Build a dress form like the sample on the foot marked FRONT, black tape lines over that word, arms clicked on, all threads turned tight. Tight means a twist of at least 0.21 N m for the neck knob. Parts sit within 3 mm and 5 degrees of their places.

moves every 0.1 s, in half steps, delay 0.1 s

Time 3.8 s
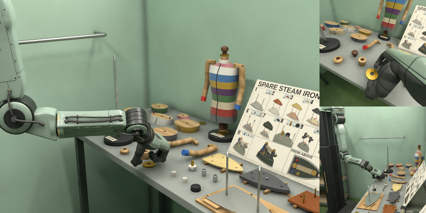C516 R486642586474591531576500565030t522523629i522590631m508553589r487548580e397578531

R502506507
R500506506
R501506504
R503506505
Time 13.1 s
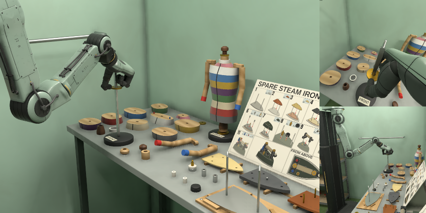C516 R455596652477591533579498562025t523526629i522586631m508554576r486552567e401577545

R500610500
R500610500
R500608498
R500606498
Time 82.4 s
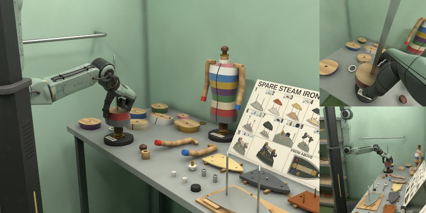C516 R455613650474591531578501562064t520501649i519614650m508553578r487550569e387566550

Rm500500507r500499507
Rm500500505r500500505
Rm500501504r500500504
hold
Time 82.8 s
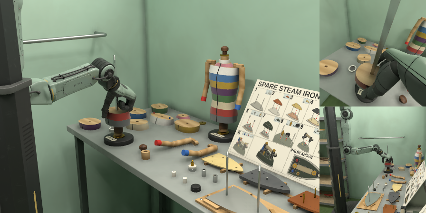C516 R455613650474591531578501562066t520498649i520614650m508552588r487549578e387566550

hold
R513472489t500501500i500499500
R528444480500498500500
R551442484500490500500
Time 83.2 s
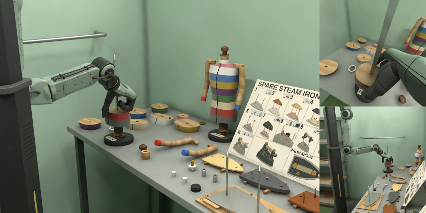C516 R458607648474591531578500563065t520499649i520613650m508553589r487548580e387566551

R573458497500482502500
R582482527500476502500
R580504553500474500500
R569518571500474500500
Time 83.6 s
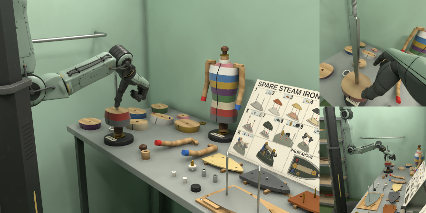C516 R474603653469591527566501575065t520499649i520613650m508553589r487548580e405565564

R555528578500478500500
R537534581500484498500
R518540585500488498500
R501544587500492498500
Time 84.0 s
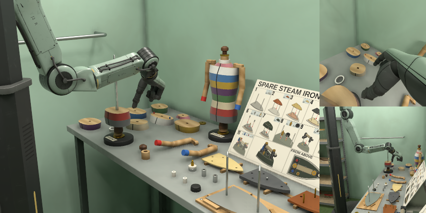C516 R483610670464591522554501584065t520499649i520613650m508553590r487548580e422559578

R485548585501496496500
R468552579501498496500
R458554570502496499500
R457554555502496499500
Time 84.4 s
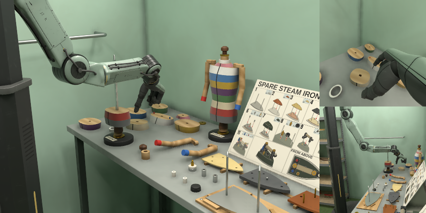C516 R479620686464591520551501586065t520499649i520613650m508553590r487548580e427554589

R463554540500498498500
R476550523
R487540509502500499500
R493522502
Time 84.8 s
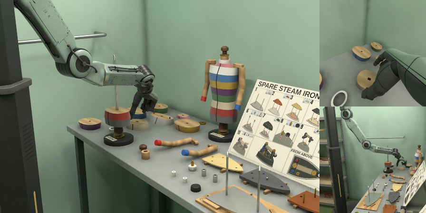C516 R473631694464591520549501587065t520499649i520613650m508553590r487548580e428552594

hold
hold
hold
R500502500
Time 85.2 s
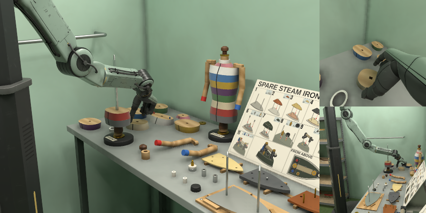C516 R472632694464591520549500587065t520499649i520613650m508553590r487548580e427552594

hold
hold
hold
hold
R500510500
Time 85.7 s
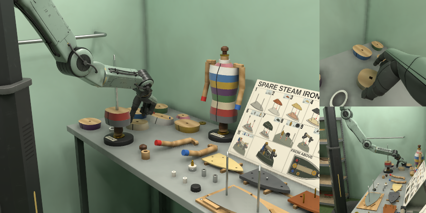C516 R472632694464591520549500587065t520499649i520613650m508553590r487548580e428552594

R500520498498498500500
R500526500
R500526500
R500522500
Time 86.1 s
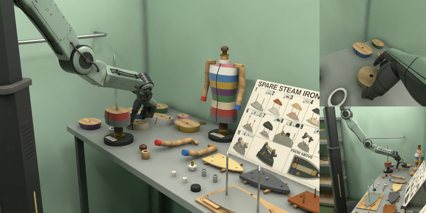C516 R472638694464591519548501587065t520499649i520613650m508553590r487548580e430550597

R500514500
R500506500
hold
hold
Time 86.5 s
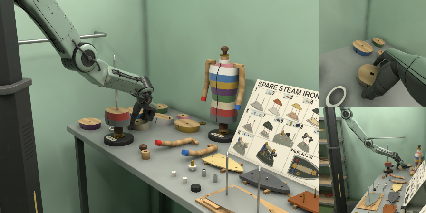C516 R472640694464591519549500587064t520500649i520612650m508553590r487548580e431549598

Rt500504500i500496500
Rt500505500i500495500
Rt500505500i500495500
Rt500505500i500495500
Rt500505500i500495500
Rt499505500i499495500
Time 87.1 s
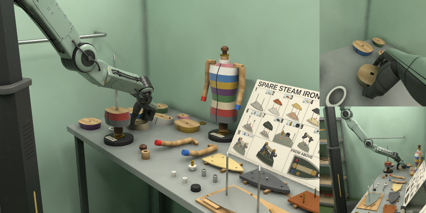C516 R472640694464591519549501587053t520506649i520605650m508553590r487548580e431549598

Rt499504500i499495500
Rt500504500i500495500
Rt500501500i500499500
Rt501508500i501492500m500500498r500500499
Rt501515500i502485500m500499496r500500496
Rt501520499i502480499
